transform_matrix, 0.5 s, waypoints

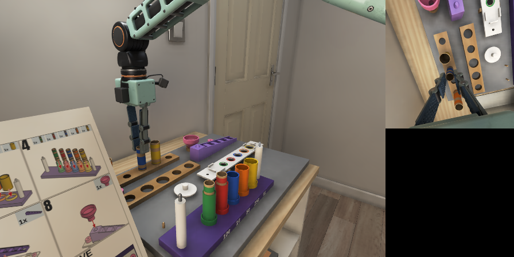R 684 93 110, 1 0 -100, -100 -1 -1, 24. Base. Camera 193 414 345, 64 -70 -32, -74 -67 -1
matrix: 0.011 -1.000 0.007 0.684 -1.000 -0.011 -0.001 0.093 0.002 -0.007 -1.000 0.110; gripper: 0.024
base: 0.000 0.000 0.000

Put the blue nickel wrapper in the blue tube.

matrix: 0.014 -1.000 0.006 0.675 -1.000 -0.015 -0.005 0.092 0.005 -0.006 -1.000 0.130; gripper: 0.023
base: -0.001 0.000 0.000
